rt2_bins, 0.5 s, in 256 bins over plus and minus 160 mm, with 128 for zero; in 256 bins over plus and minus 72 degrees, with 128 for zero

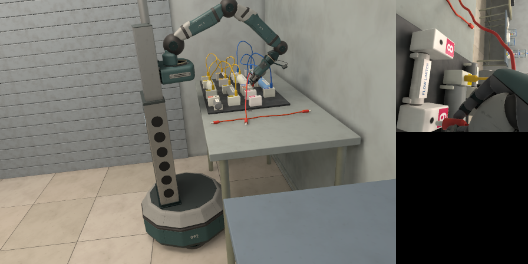R 480 -63 910, -25 55 -80, -87 -49 -6, 2, tips 16 36 124, 16 60 125, 7 45 63. Base. Camera -178 -1699 1371, 17 91 -39, 97 -22 -10

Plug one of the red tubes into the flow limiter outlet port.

0 129 128 129 128 128 128 255 128 128 128 128 128 128 128 128 128 128 128 128
